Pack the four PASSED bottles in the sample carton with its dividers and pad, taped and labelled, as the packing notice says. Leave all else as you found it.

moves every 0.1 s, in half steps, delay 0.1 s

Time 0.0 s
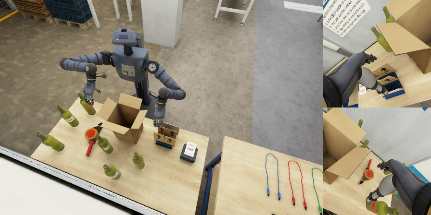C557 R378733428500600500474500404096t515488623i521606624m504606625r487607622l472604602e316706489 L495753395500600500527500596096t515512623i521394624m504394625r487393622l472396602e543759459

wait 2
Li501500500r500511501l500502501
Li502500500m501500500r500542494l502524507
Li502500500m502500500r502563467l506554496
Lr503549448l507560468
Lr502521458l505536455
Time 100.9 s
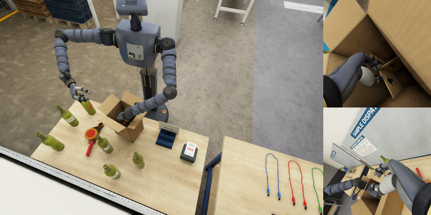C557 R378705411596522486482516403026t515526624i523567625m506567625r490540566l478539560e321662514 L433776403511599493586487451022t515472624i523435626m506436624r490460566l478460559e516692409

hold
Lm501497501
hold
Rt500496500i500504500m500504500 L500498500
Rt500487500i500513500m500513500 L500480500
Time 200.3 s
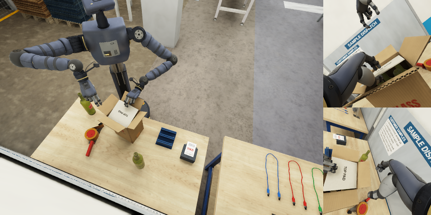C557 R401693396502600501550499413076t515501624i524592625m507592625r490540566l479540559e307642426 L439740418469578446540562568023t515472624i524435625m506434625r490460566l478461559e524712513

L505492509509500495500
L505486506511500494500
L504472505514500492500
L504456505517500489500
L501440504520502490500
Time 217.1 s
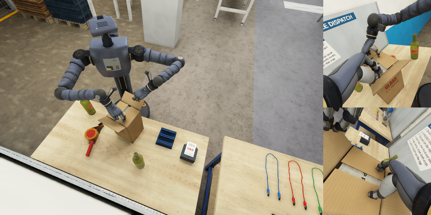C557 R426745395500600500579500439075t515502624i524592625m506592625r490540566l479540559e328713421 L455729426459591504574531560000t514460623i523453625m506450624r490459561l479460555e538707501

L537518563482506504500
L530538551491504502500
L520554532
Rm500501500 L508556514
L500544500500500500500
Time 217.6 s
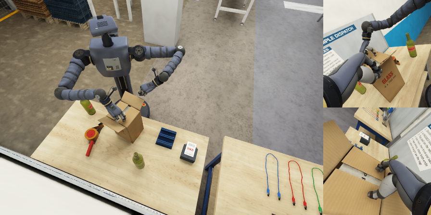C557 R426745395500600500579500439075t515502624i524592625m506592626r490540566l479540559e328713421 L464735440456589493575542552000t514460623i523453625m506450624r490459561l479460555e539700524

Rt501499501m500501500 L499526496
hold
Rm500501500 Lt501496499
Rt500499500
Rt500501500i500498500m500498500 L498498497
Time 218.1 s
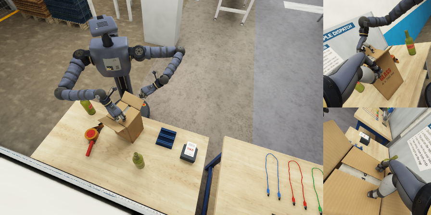C557 R426745395500600500579500439075t516502625i524592625m506592625r490540566l479540559e328713421 L464742440456589492575542552000t514460623i523453625m506450624r490459561l479460555e539700524

Rt500508500i500495501m500495500r500501498l500500499 L492488486
Rt500514500i499492501m500492500r500500497l500500497 L485478474
Ri499494500r500500497 L479472463
Rt500508500i500499500m500497500r500500497l501501498 L478472459
Rt500501500i500502500m500502500r500500497l501501498 L474476451
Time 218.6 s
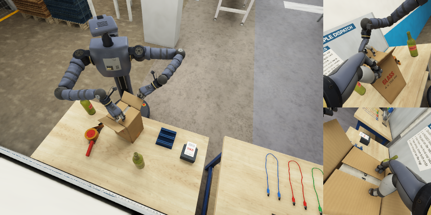C557 R426745395500600500579500439059t515511625i523585626m506586625r490540563l479540556e328713421 L460736435455589492575542551000t514460624i523453625m506452623r490459561l479460555e539703518

Rt500497500i500504500m500503500r500500497l500501498 L471478444e494520431
Rt500495500i500504500m500504501r500501497l500500498 L467482439e493516429
Rt499494500i500504500r500501499 L465486439
Rt499494500r500501501l500499501 L465492439
Rm500503500r500500502 L465500439
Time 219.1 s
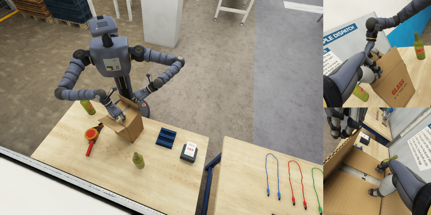C557 R426745395500600500579500439066t515508625i523590626m506588625r490541559l479541554e328713421 L452731420456589493575541551000t514460624i523453625m506450624r490459561l479460555e538708500

Rt500496500i500501500m500503500r500500503l500499502 L465512439
R497502500500502500500t500497499l501500502 L467524442
R490486497503508500500t500497499m500503500r500500502 L470540449
R482466496506516501500l500500502 L475550459m500499501
R477446493507524502500t500497500i500501500m500502500r500499503l500499503 L482548468e485516474
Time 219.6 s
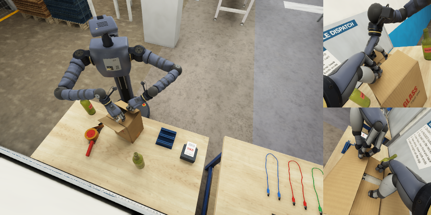C557 R425743395500600502576501435072t515504624i523591626m506591625r490541563l479540557e328712421 L444737406456589493575541552000t514460624i523453625m506452623r490459561l479460555e531714483

R474440490508528504500 L488540481
R474452487511532504500 L494524492t501488496i499502499m499504498
R476472483512536506500r500500501 Lt502480492i498506497m499508496r500499499l500500499
R478482479512536506500 Lt503478491i498507496m499509495r500499498l500499498
R478484479511536504500 Li498507496r500499497
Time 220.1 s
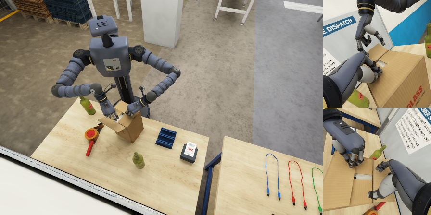C557 R418731392498599511554511416076t515501625i523591626m506592625r490540566l479539559e329704420 L442744402456589493575542552000t514457623i523453624m506450624r490459560l478460555e529717479

R477484480511536504500e506476498 Ll500499498
R478484482511534504500 Lt504480491r500499497l500499498
R480484480511534504500 Ll500499498
R478486479512536506500 Lt504479492
R478484479512536506500
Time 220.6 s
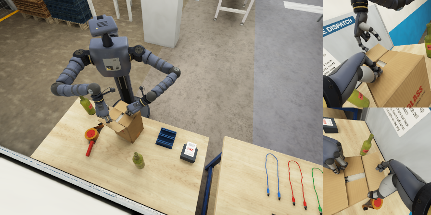C557 R412727387500597522523522405076t515501625i523591626m506592625r490540566l479539559e331699419 L441744402456589492575542552000t514456623i523454624m505451624r490457556l478458551e529717479

R478484482511534504500 Lt504479491
R478484482511534504500 Lt503488495i498503498m501505497
R477488480509534505500e508472501 Lt503488496i498502499m501505498r499500501l501501501
R477502475508528504500e500468503 Lr499500502
R476518470507522502500 L500502500t503485495i498505498m499507497l501501501
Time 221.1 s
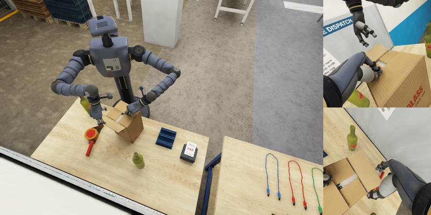C557 R406723382504595532491532406076t515501625i523591626m506592625r490540566l479539559e334694419 L442744402456589492575542552000t514456624i523452625m507449625r490457557l478459552e529717479

R481538476504512502500 Lt503487495i499505498m499507497r500500501l500500501
R490552487 Lt502489496i499504498m499506497l500500501
R505546509 Lt502490496r500501501
R519530531 Lt502491497i499503499m499505498l501500501
R527498545 Lr500500499l500500499
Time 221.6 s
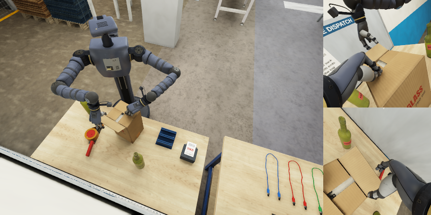C557 R404733380506594534484534408076t515501625i523591626m506592625r490540566l479539559e333696419 L441744402456589493575541552000t514456624i523452625m506449625r490458559l478459553e529717479

R531470552497500500500e510478500 Lt501495498i500500499m499502499r500499497l500499498
R533460558496500501500e510454503 Lt501500499i501498500m500500499r500500499l500500499
R535470564494500502500i501499500e517456502 Lt500500499r500501503l501501503
R539488569490500503500e518458504 Lt500498499i501499500r500501504
R540506567487500503500i501497500e522466503 Lm500502500
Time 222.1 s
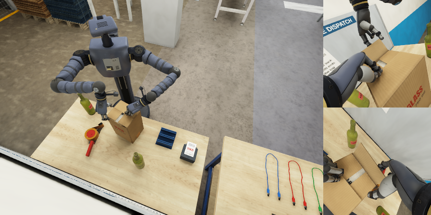C557 R413727394505596529483530406078t515501625i523595625m506592625r490540566l479539559e336690419 L441744402456589493575541552000t514457623i524451625m506448625r490459559l478460554e529717479

R535526564482500504500i501496500e526486500
R532542556480498503500i501496500e529502498
R523556543477498503500i500496500 Lt501495498i500500499m500503498
R515562529475500504500 Lt502488495i498504498m499506496
R507558515481500505500 Lt503481492i497507497m499510495r500500498l500500499
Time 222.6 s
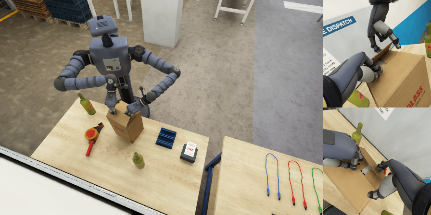C557 R421737408502600509482509402076t515501625i524592625m506592625r490540566l479539559e343686419 L441744402456589492575542552000t514456623i524452625m506449625r490459561l479460555e529717479

R502548506488500504500i500497501 Lt503479491i497507496m499509495r500499497l500499498
R499534498494500502500 Lt504478491i497507496m500509495
R497516492 Lr500499497l500499498
R496506495503500500500 Lt504482493i498506497m500508496l500499498
R498504497i500501500 Lt503486495i499504498m499507497
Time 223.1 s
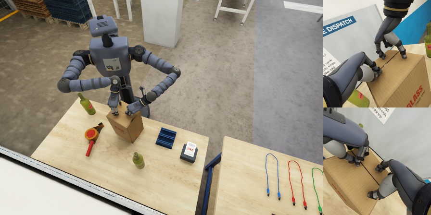C557 R421744410501600499483499402074t515501625i524589626m506592625r490540566l479539559e347690419 L442744402456589492575542552000t513456623i522453624m507449625r490458557l478459552e529717479

Ri500502500 Lt503487495i500504498r500500501l501500500
R496500495i499502500 L500498500l501501501
R496484495i499503500 L506484501t503488495i499503498m499507496
R498464497e497464505 L512466503t502495498i500499500m500504498r500501501l500501502
R499450498i500502500e499440511 L517454505t502492498i499500500r500501502
